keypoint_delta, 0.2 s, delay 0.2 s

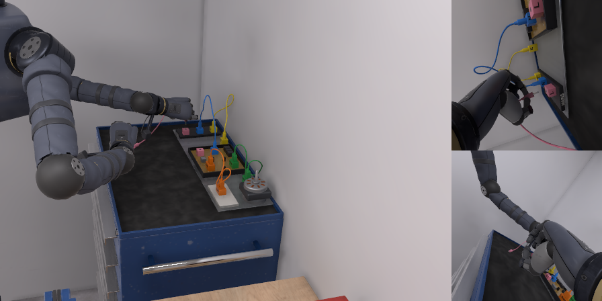R -275 718 1445, -9 67 74, -9 -74 67, 8, tips 18 30 106, 18 64 108, 6 44 74, -10 40 66, -21 39 59. L -92 759 1768, 21 46 86, -98 5 21, 0, tips 17 -35 106, 19 -55 108, 6 -45 63, -10 -43 56, -22 -41 51. Base. Camera 841, 3 45 89, 100 -6 0

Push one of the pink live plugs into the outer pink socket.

R500500500500503497499496503t500500500i500500500m500500500r500500500l500500500 L501509501500500500500500500t500490495i502512492m500499499r500499499l500499499 B500500500
